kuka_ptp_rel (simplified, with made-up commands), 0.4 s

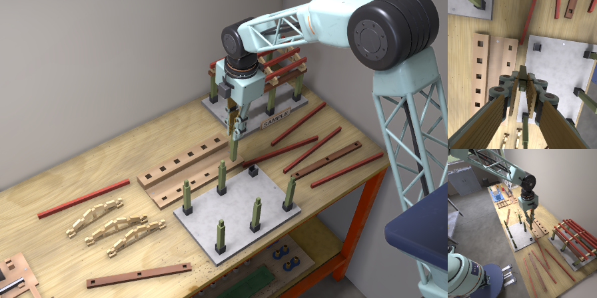R joints -1 29 100 1 50 -90, 787 19 214, 2 1 -100, -100 0 -2, 14. Torso joints 118. Base. Camera -61 730 1379, 52 -41 -75, -60 -80 3

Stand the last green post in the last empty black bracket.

PTP_REL {A1 3.86, A2 -0.70, A3 5.60, A4 0.02, A5 -4.92, A6 -3.87}
GRIP(0.0)
